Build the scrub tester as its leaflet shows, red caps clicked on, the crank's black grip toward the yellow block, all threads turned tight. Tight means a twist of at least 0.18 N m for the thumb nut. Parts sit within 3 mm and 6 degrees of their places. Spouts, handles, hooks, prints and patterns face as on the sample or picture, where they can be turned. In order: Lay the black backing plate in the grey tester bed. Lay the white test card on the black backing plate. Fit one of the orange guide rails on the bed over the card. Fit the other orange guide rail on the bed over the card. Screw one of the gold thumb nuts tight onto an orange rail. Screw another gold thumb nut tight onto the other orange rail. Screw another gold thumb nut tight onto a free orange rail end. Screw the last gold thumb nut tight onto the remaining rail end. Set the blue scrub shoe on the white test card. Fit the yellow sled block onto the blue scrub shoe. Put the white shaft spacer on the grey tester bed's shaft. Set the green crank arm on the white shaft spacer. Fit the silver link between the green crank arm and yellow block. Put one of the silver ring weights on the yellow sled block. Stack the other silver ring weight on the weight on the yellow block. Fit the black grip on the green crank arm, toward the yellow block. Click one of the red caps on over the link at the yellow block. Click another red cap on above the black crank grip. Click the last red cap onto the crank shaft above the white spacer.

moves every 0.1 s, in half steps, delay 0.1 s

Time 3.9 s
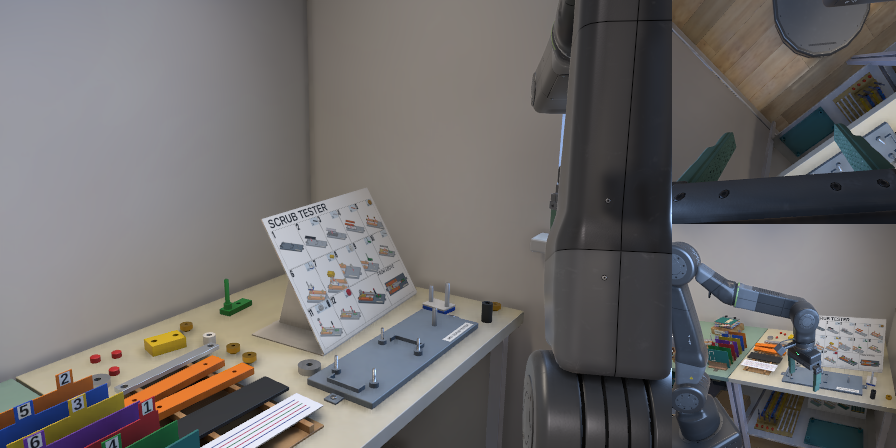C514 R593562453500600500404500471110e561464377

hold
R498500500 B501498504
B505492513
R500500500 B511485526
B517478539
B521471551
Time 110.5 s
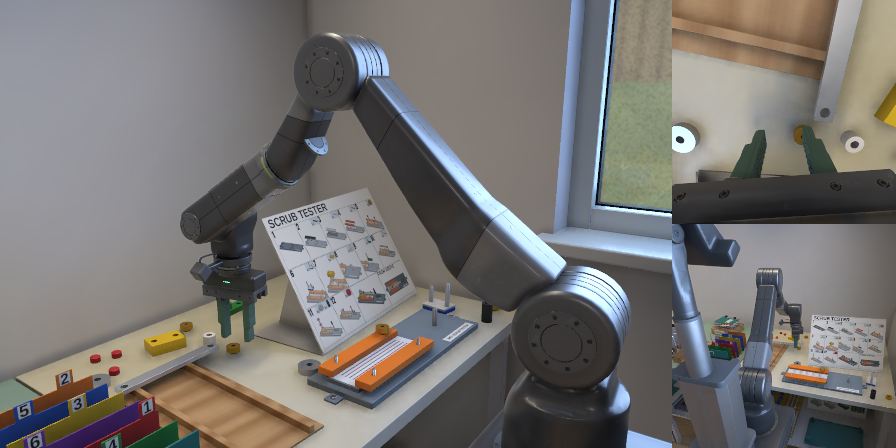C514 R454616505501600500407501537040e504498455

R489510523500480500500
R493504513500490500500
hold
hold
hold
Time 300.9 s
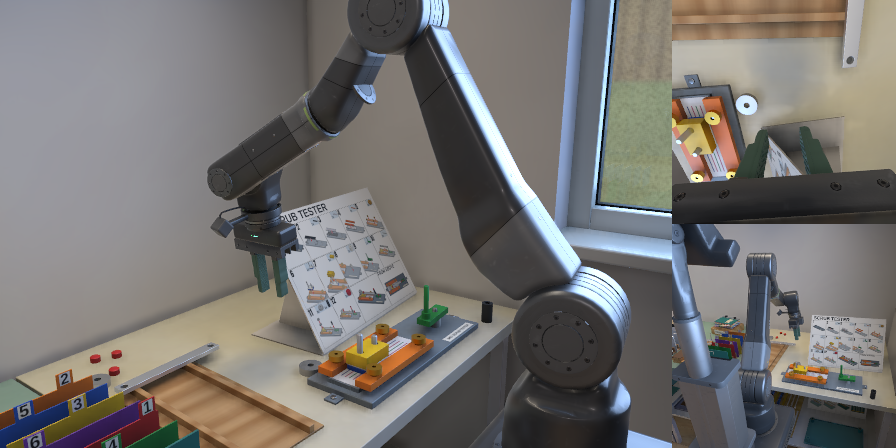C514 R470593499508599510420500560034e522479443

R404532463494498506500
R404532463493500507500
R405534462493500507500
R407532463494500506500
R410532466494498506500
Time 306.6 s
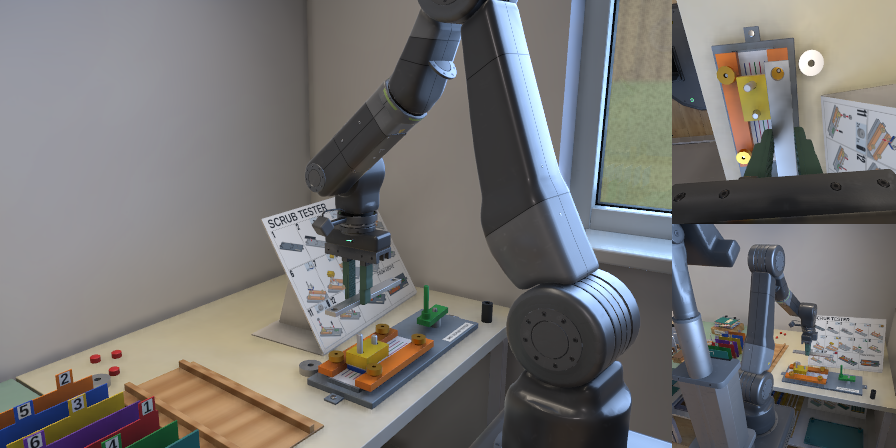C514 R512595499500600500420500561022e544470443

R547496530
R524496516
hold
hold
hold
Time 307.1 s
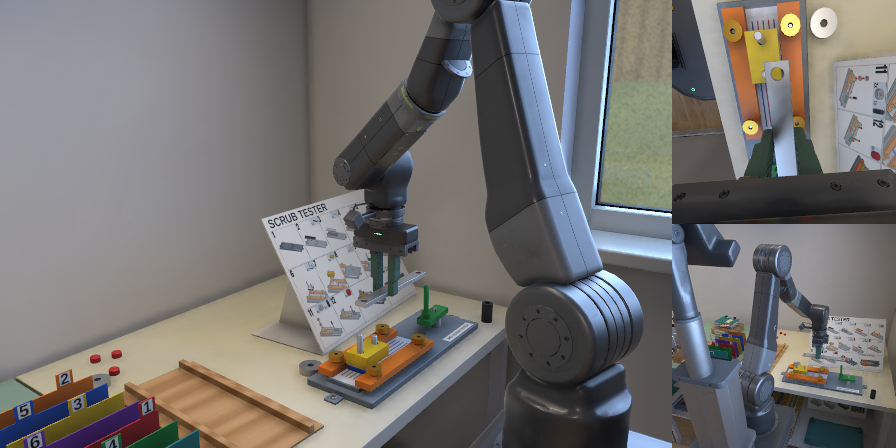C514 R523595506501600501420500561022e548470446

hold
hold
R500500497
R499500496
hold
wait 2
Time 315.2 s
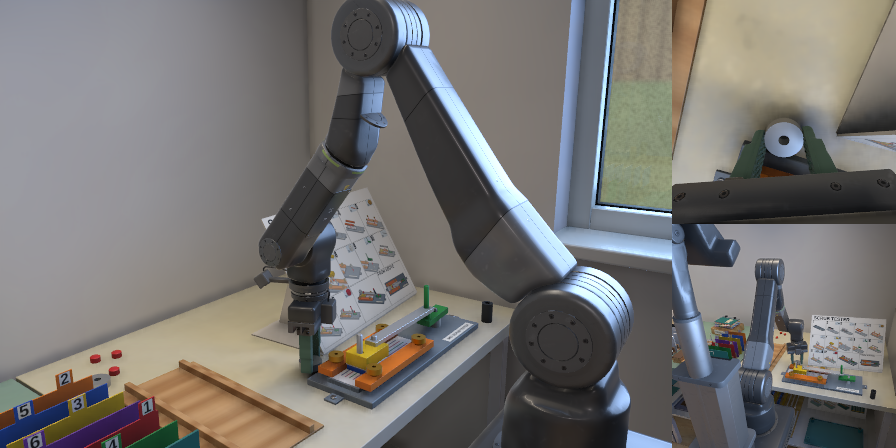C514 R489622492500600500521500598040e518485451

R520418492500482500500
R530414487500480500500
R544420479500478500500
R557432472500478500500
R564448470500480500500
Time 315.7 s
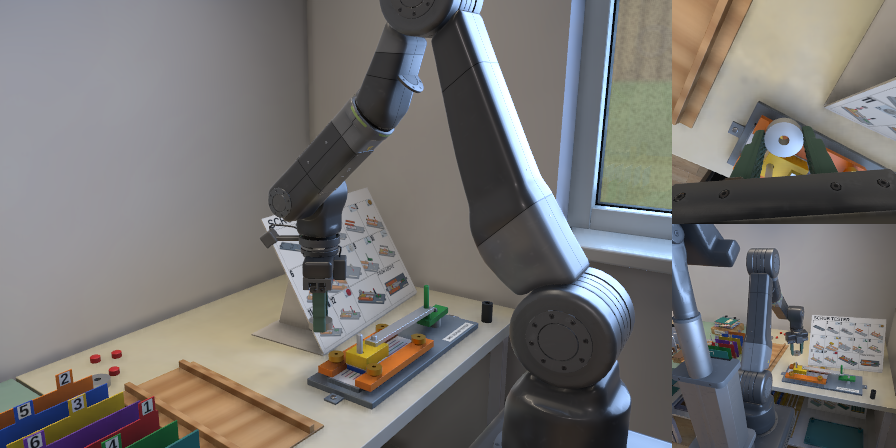C514 R495601488500600500503500600040e534473441

R562462472499482499500
R552480476499484499500
R538494482501488499500
R518500490
hold
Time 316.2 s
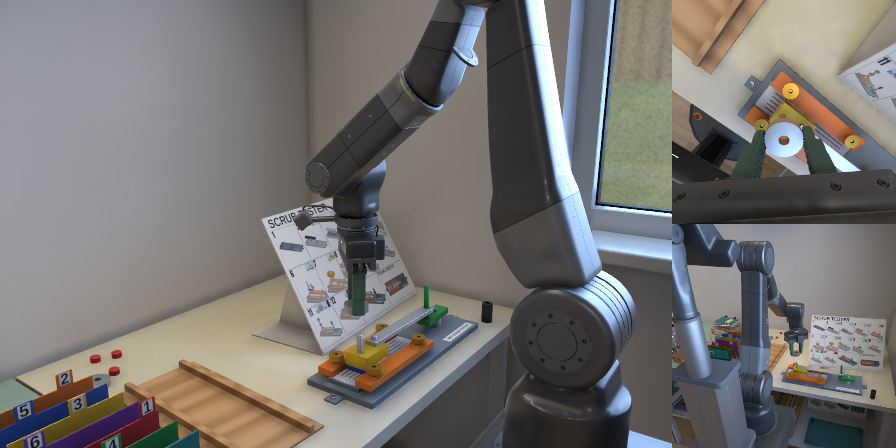C514 R510593482500600500487500599040e548467432

hold
hold
hold
R501510499
R503522500
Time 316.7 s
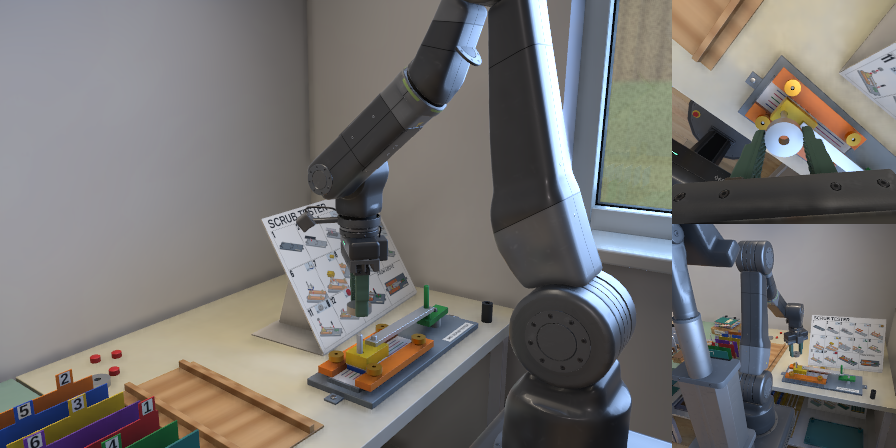C514 R510593481500600501487500599040e549466431

R503532500
R501536499499500501500
R501530499
R500522500
R500514500
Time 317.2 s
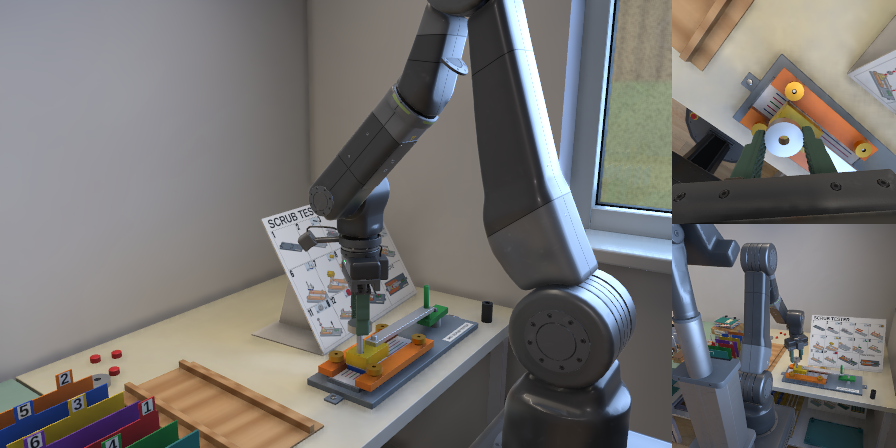C514 R511602481500600500487500599040e543469436

R501508499
R501508499
R501512499
R501520499
R501528499
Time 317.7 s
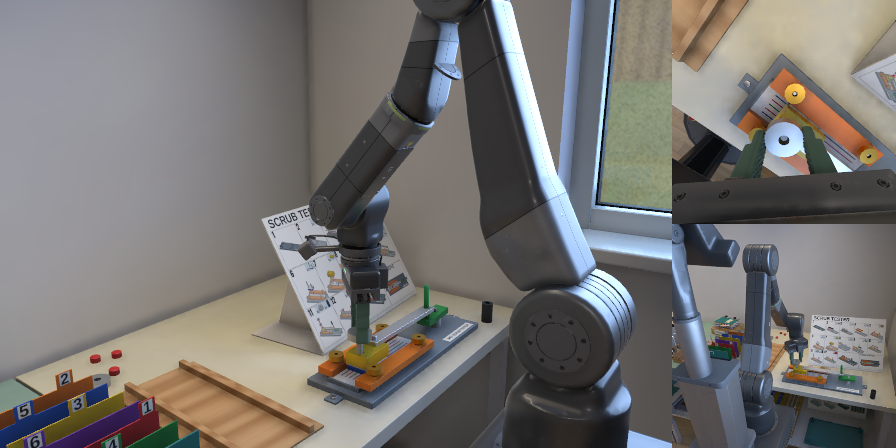C514 R510605481500600500487500599040e540470438

R500530500
R501524499
R501512499
hold
hold
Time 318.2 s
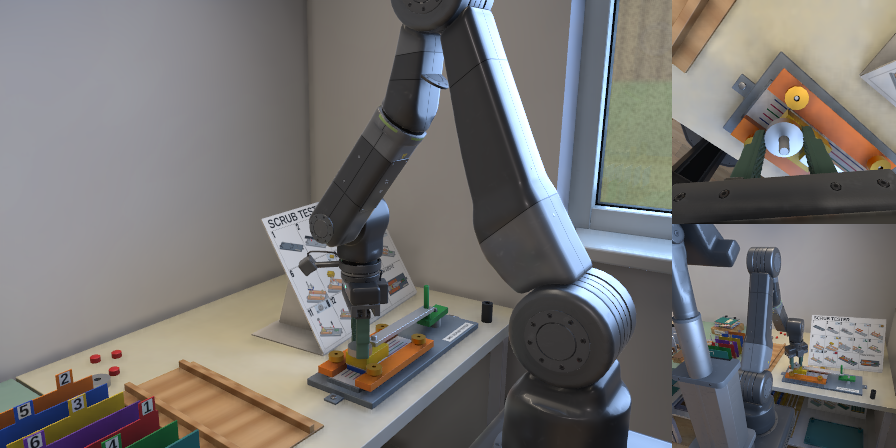C514 R510612481500600500487500599040e535473442

R501500499500500500510
hold
hold
hold
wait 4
R494478500
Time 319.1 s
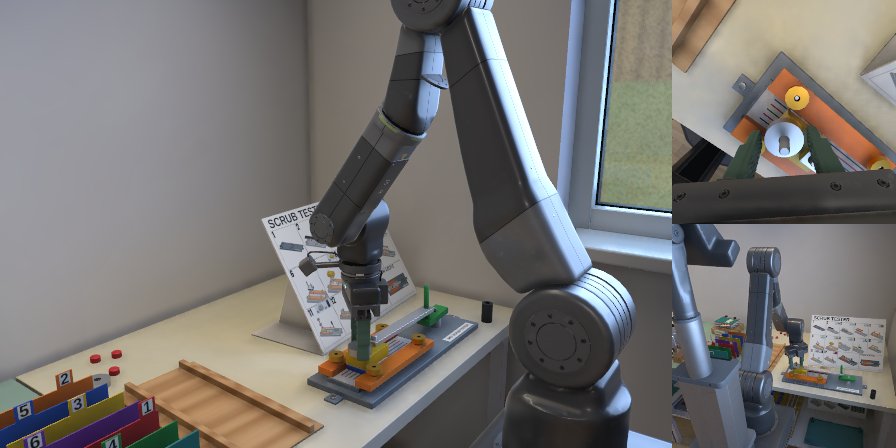C514 R511612481500600500487500599050e535473442

R482462499500498500500
R449468497
R415484497500496500504
R397496498500496500500
R393502497500496500500
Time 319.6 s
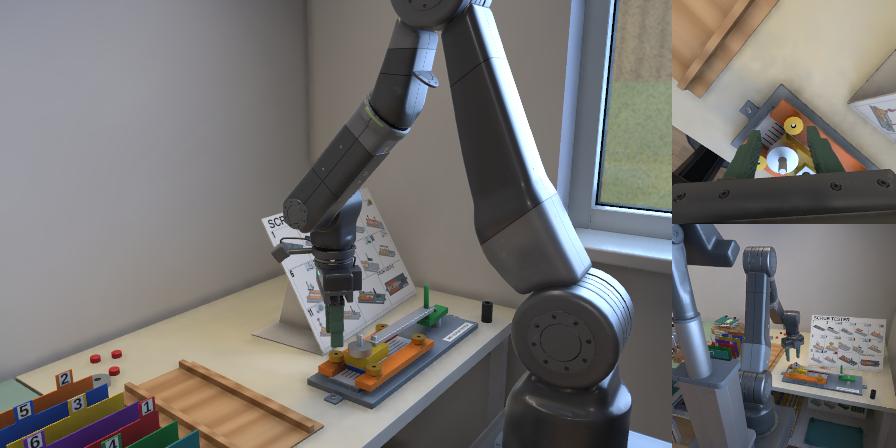C514 R497606481500600500484500599050e534472439

R391506498500496500500
R391510498501494501500
R393512497
R394510496499496501500
R393510497499496501500
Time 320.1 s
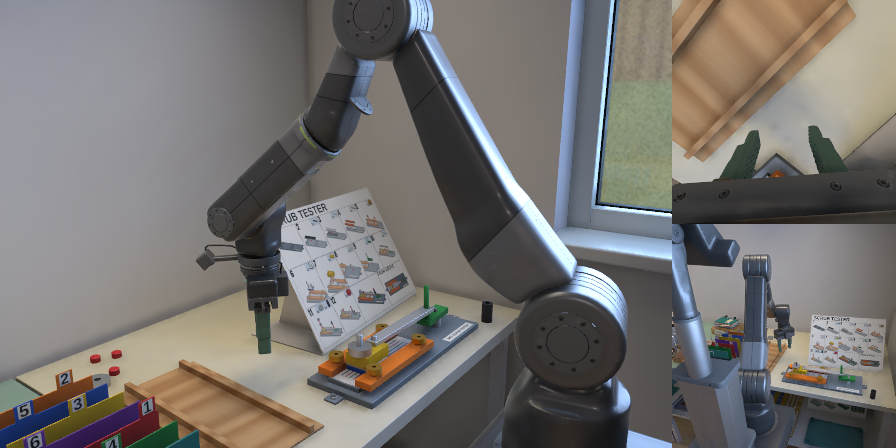C514 R467608481500600500481500598054e517481440

R394512498500494503500
R394512498501494501500
R393510497500496500500
R393510497500496500500
R394512498500496503500
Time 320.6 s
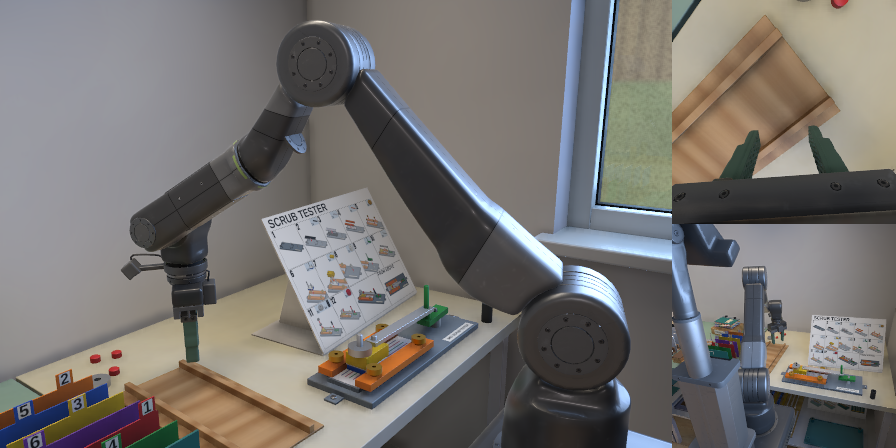C514 R437611480501600500476500597054e500495440

R394512498500496503500
R394512498501496501500
R397516498500496500500
R405518498499496501500
R425518498500496503500
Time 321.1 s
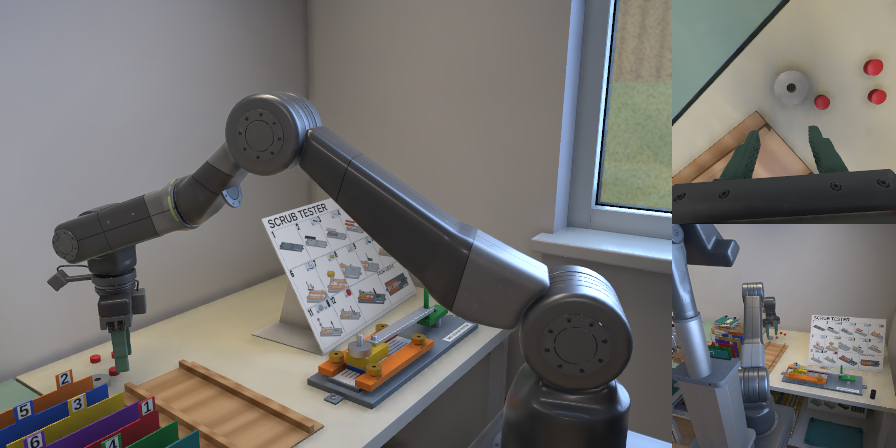C514 R407616480501600500472501596054e483515441

R448516499
R473510501
R493502501
hold
hold
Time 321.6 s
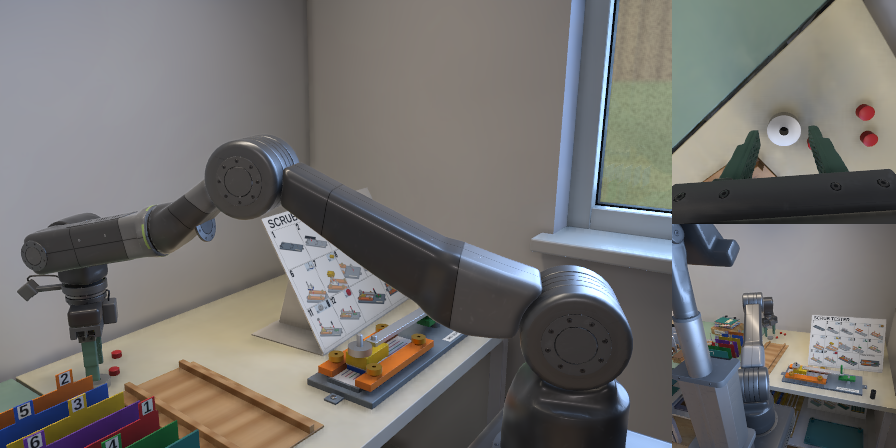C514 R397619480500600500471500596054e476529441

hold
hold
hold
R503496503
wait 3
R504514499
R504528499
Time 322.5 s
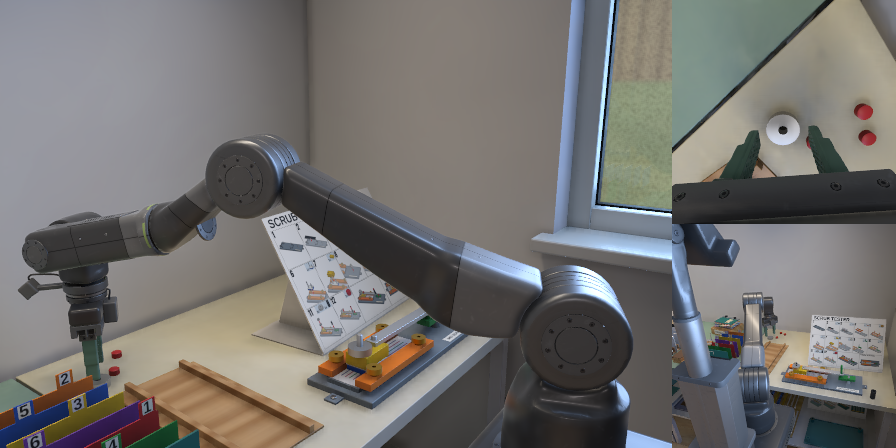C514 R397619480500600500471500596054e476529441

R504530499
R503522500
R503512500
hold
hold
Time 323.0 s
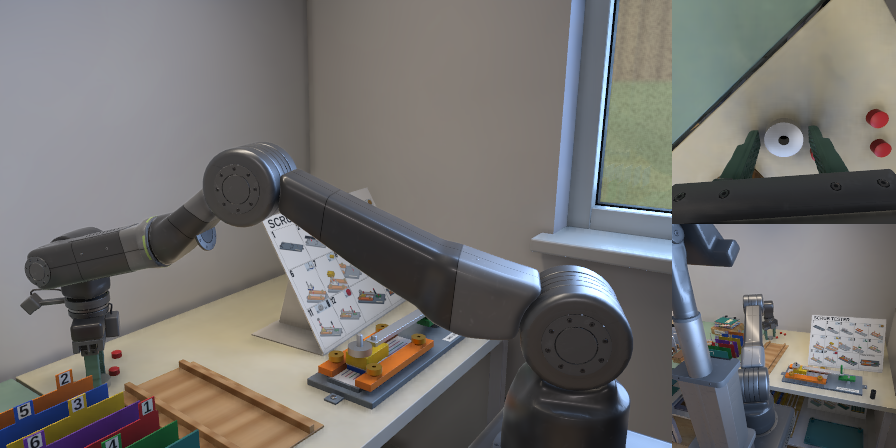C514 R398625480500600500471500596054e475532441

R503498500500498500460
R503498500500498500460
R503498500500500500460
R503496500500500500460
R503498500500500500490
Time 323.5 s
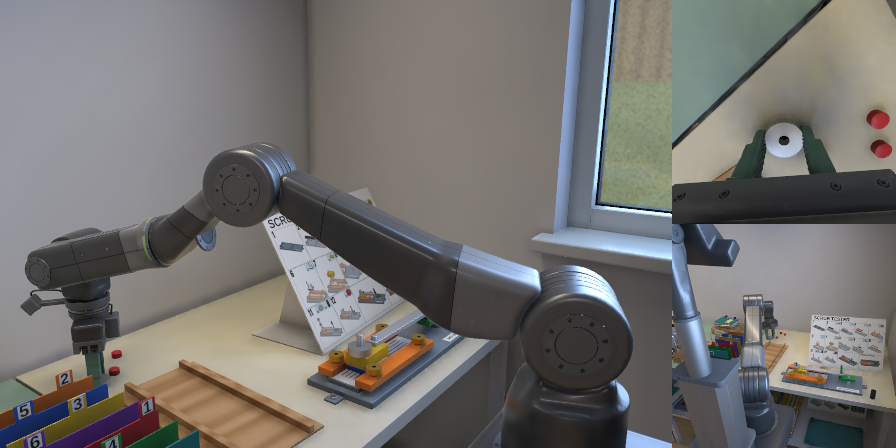C514 R398625480500600500470500595038e475532441

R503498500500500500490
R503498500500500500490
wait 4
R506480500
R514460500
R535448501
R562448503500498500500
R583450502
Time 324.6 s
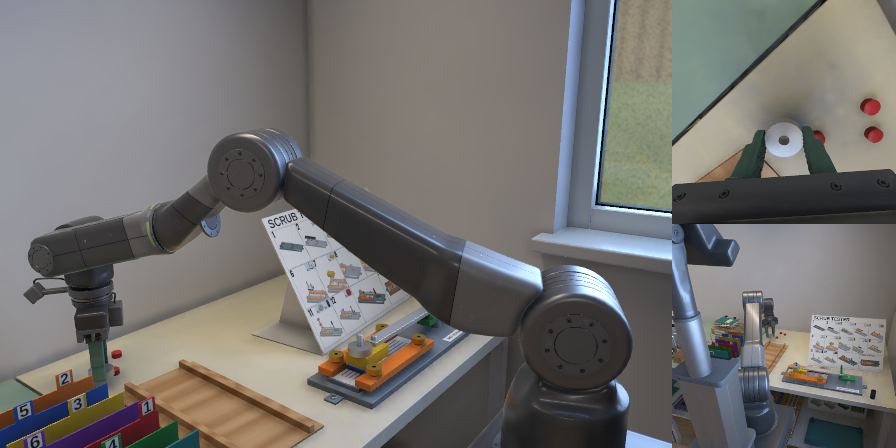C514 R401619480500600500470500595039e478525441

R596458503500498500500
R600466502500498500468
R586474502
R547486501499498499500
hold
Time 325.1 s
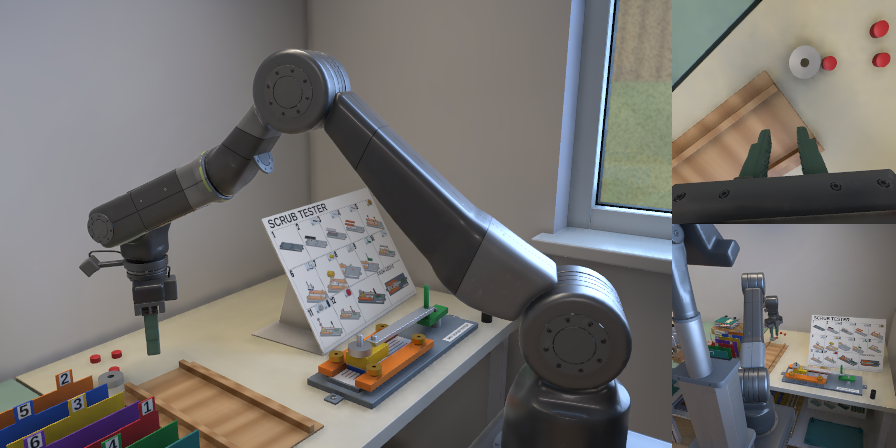C514 R425609480499600500468499595028e493501440

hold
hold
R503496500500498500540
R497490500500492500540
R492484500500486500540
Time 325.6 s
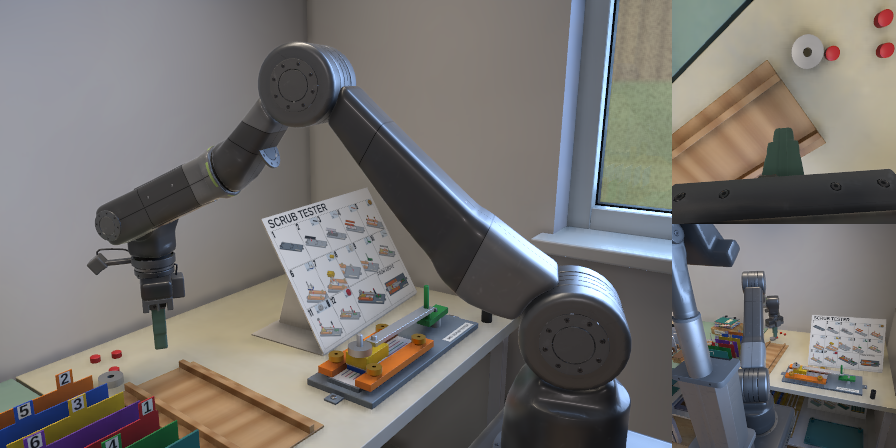C514 R426608480500600500467500594000e494500440

R479490501500478500540
R469500503500472500529
R460510503500468500500
R460514503500466500500
R460518503501466501500
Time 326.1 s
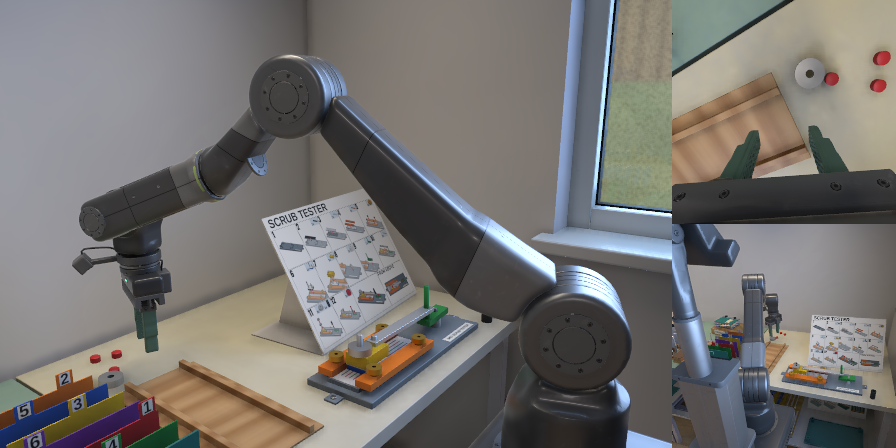C514 R419607481501600500447500585054e490505440

R462520504500466503500
R462520504499466501500
R463522503500466500500
R465524501500468500500
R470522501500470500500
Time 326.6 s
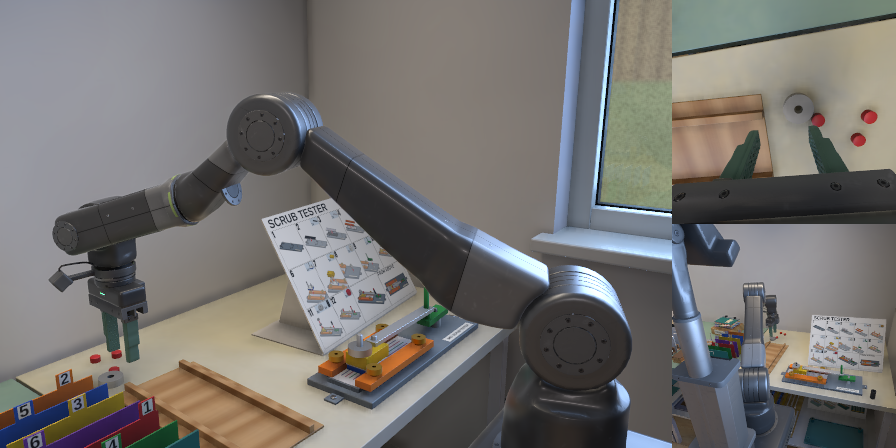C514 R408613482500600500423500563054e482517442

R482520501501476501500
R490518501501482501500
R496508501
R500502500499498501500
hold
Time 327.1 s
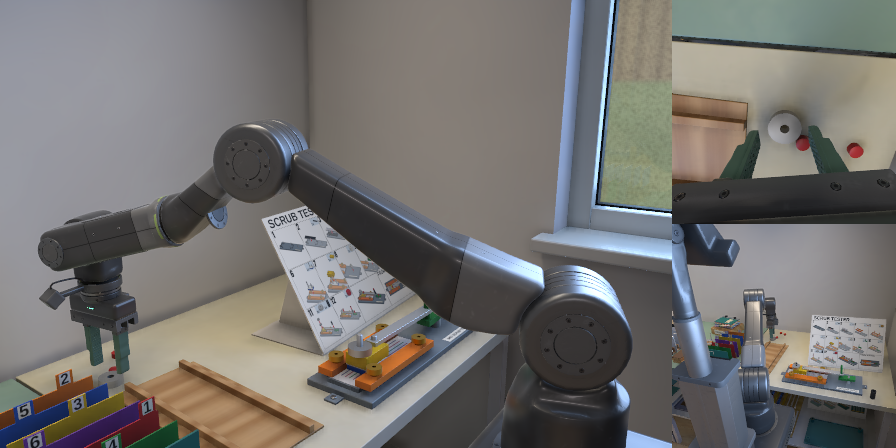C514 R403619482500600500412500547054e478524442

hold
R503514500
R501528501
R501530501
R503520500
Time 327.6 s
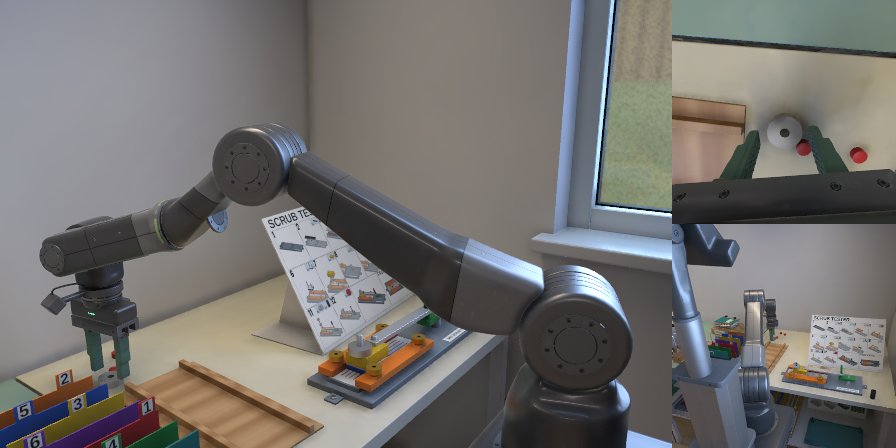C514 R403622482500600500412500547054e478526442

R504510499
hold
hold
R501498501500500500460
R501498501500500500460
R503498500500500500460
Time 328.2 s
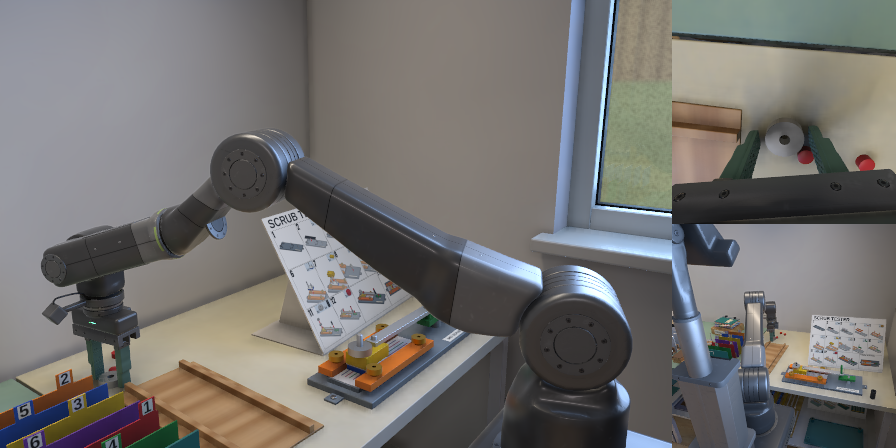C514 R403625482500600500412500547054e477527443

R503498500500500500460
R503498500500500500490
R503498500500500500490
R503498500500500500490
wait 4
R506480500
R514460500
R541446499501498501500
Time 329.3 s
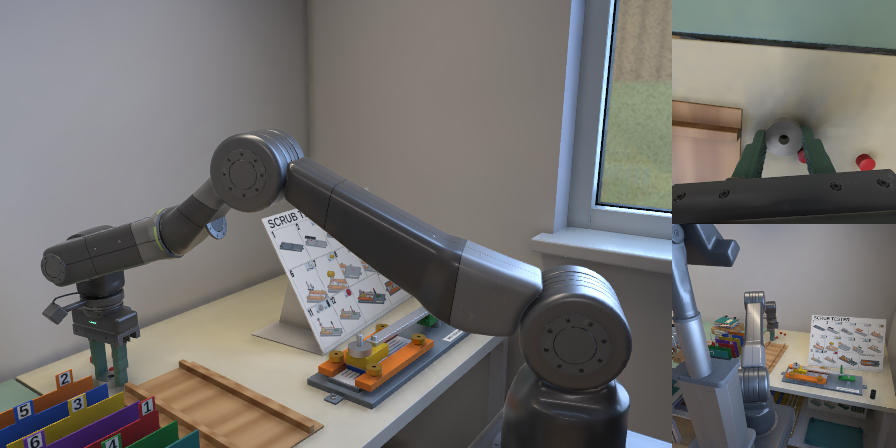C514 R403624482500600500412500547038e477526443

R569442499
R591446500500498500500
R602456500499496499500
R607464500
R607466500499498499500
